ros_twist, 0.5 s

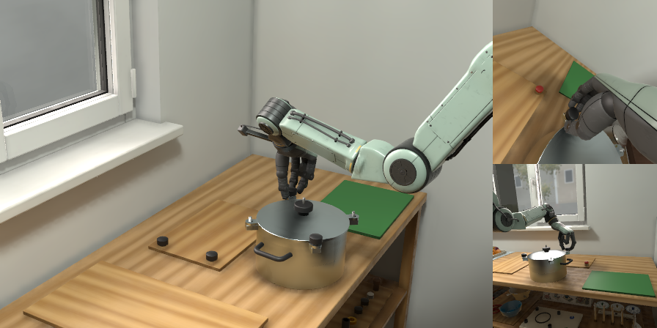R 659 -3 939, 0 1 -100, 20 -98 -1, 30, tips 20 29 149, 31 78 150, 8 80 149, -14 52 68. Base. Camera -448 1210 1662, 67 -64 -37, -68 -73 2

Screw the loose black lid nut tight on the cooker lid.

twist: {linear: {x: -0.001, y: -0.002, z: 0.001}, angular: {x: 0.00, y: -0.02, z: 1.39}}
gripper: {position: 0.031}
thumb: {thumb_x: 0.000, thumb_y: 0.003, thumb_z: 0.000}
index: {index_x: 0.000, index_y: 0.006, index_z: 0.000}
middle: {middle_x: 0.000, middle_y: 0.000, middle_z: 0.000}
ring: {ring_x: -0.001, ring_y: -0.003, ring_z: 0.010}
cmd_vel: {linear: {x: 0.000, y: 0.000}, angular: {z: 0.000}}
